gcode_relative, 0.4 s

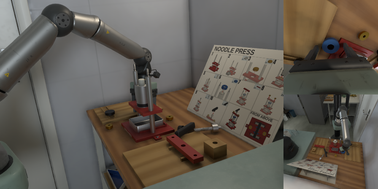R 630 -59 32, -14 -6 -99, 18 -98 4, 85. Base. Camera 10 -795 395, 61 73 -29, 74 -66 -10

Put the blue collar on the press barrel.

G91 G1 X-0.6 Y-0.5 Z-1.8 A0.0 B0.0 C0.0 S44.7
